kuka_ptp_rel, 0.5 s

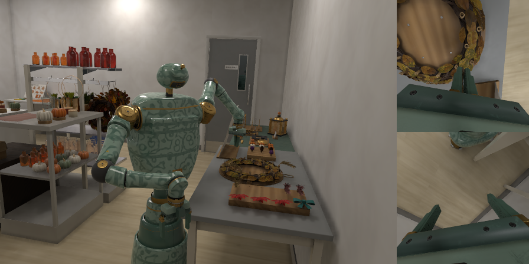R joints 54 40 -71 100 91 -104 89, 434 -194 29, 0 0 -100, 0 100 0, 110. L joints 56 146 -111 107 132 -50 61, -55 626 168, 1 0 -100, -96 -29 -1, 6. Torso joints 374. Base. Camera 1323 -789 683, -77 60 -22, 61 79 4

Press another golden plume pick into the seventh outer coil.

R: PTP_REL {A1 -0.08, A2 0.03, A3 0.04, A4 -0.11, A5 -0.07, A6 0.14, A7 -0.20}
L: PTP_REL {A1 2.93, A2 -4.32, A3 -10.28, A4 -4.97, A5 0.89, A6 8.26, A7 2.04}
L: GRIP(4.9)
